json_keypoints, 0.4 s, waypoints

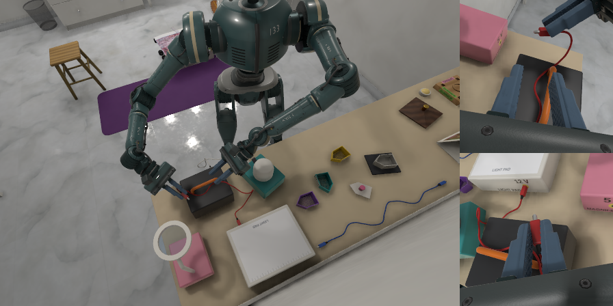R 557 -322 184, 46 66 -59, 68 -69 -24, 11. L 518 -197 215, 37 -78 -50, -91 -42 0, 30. Base. Camera 872 -136 962, -51 0 -86, 9 99 -6
{"right": {"points": [500.8, -400.9, 255.0, 546.2, -311.1, 187.7, 567.0, -332.5, 180.3]}, "left": {"points": [474.1, -102.8, 275.0, 495.7, -207.3, 214.7, 540.6, -186.3, 214.7]}, "base": [0.0, 0.0, 0.000]}

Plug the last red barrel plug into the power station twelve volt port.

{"right": {"points": [501.6, -400.3, 255.1, 549.7, -313.9, 186.4, 563.5, -327.9, 181.5]}, "left": {"points": [474.3, -101.3, 275.1, 495.8, -206.0, 215.1, 540.8, -185.0, 215.1]}, "base": [-1.0, -2.9, -0.021]}
